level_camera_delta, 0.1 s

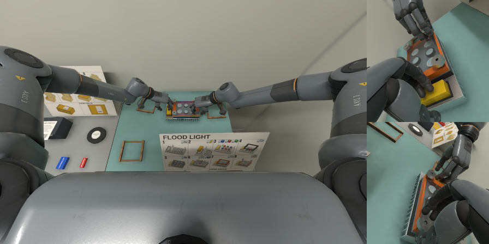R 88 610 393, -5 100 3, -98 -5 22, 30, tips 17 24 123, 26 70 125, 6 70 125, -13 40 67. L -115 626 432, 2 100 1, -98 2 -21, 34, tips 17 -21 124, 26 -72 124, 6 -72 124, -13 -40 66. Base. Head 0 62. Camera 693, 0 88 47, 100 0 0

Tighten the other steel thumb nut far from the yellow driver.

R500499502500500500501t500499500i500501500m500501500r500500500 L498511499500500502503t500500500i501494501m500500500r500500500 B500500500 E500500
